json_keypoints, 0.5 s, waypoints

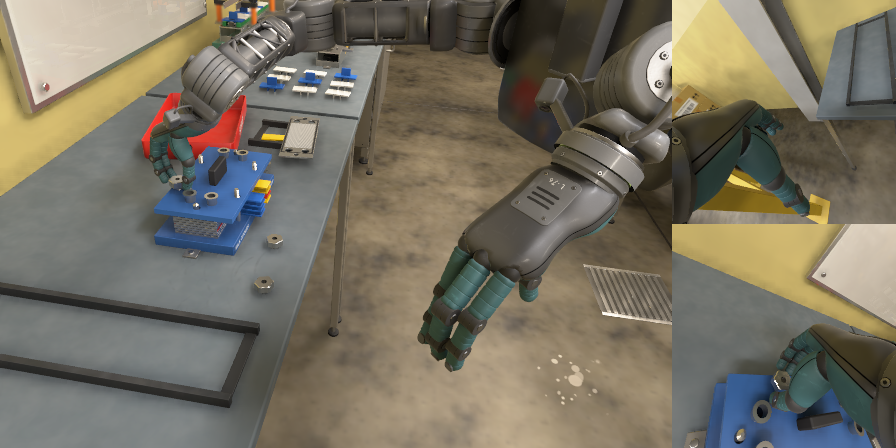R 595 -356 90, 0 1 -100, 34 -94 0, 34, tips 15 22 124, 24 71 125, 7 71 126, -10 40 66. L 496 235 229, 0 0 -100, -100 0 0, 96, tips 15 12 123, 21 -106 124, 4 -106 125, -12 -107 122. Base. Camera 792 433 533, -46 -69 -56, -85 53 5
{"right": {"points": [594.7, -357.1, 209.9, 586.1, -331.2, 90.0, 604.5, -381.7, 89.8], "thumb": [15.0, 22.3, 124.3], "index": [24.1, 70.9, 125.2], "middle": [6.5, 71.0, 125.6], "ring": [-9.7, 40.0, 65.8]}, "left": {"points": [496.3, 234.7, 348.7, 438.2, 234.8, 228.8, 554.2, 234.8, 228.7], "thumb": [15.1, 12.0, 123.1], "index": [21.1, -105.7, 124.2], "middle": [4.0, -106.2, 125.3], "ring": [-12.5, -106.9, 121.5]}, "base": [0.0, 0.0, 0.000]}

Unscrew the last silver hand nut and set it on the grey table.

{"right": {"points": [595.8, -356.5, 209.9, 598.6, -342.3, 89.8, 591.7, -372.2, 90.0], "thumb": [15.0, 27.0, 124.3], "index": [23.7, 64.5, 124.8], "middle": [6.6, 65.0, 124.7], "ring": [-9.8, 40.0, 65.0]}, "left": {"points": [496.2, 234.9, 349.1, 438.2, 234.8, 229.1, 554.2, 234.8, 229.0]}, "base": [0.1, 0.0, 0.000]}
